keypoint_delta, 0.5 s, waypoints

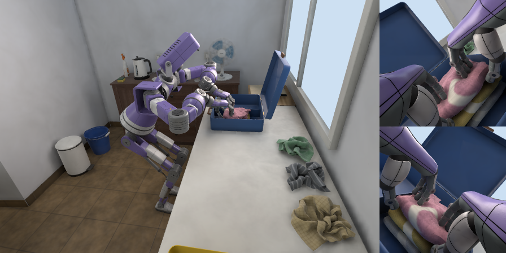R 177 612 1198, 34 94 4, 93 -34 12, 36, tips 15 21 124, 21 72 125, 4 72 125, -13 73 121. L 197 612 1289, 29 94 -19, -79 34 50, 37, tips 15 -21 124, 21 -72 125, 4 -72 125, -13 -73 122. Base. Camera 690, -4 49 87, 100 7 0

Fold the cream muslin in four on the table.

R490388462442499487436529501t500500500m500500500r501500500 L504389518446499542448527519t500500500i500500500m500500499r500500500 B500499500
